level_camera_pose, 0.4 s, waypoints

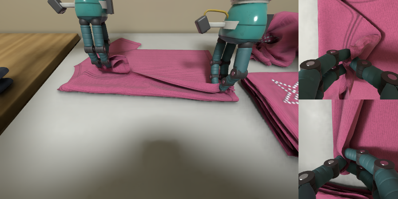R 169 193 222, 0 96 -27, 1 27 96, 0, tips 0 -11 146, 12 2 147, -12 2 146. L -118 178 288, 0 97 -25, 0 25 97, 0, tips 0 9 145, 12 -3 147, -12 -3 147. Base. Head 0 49. Camera 227, 0 75 66, 100 0 0
R542548306500596473501527596000t500500500i500500500m500500500 L470544322500597475500525597000t500500500i500500500m500500500 B500500500 E500500

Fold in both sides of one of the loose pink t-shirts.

R542546304500596473501527596000t500530481i500475485m500477486 L470536316500597474500526597000t500471482i500523486m500523486 E501500
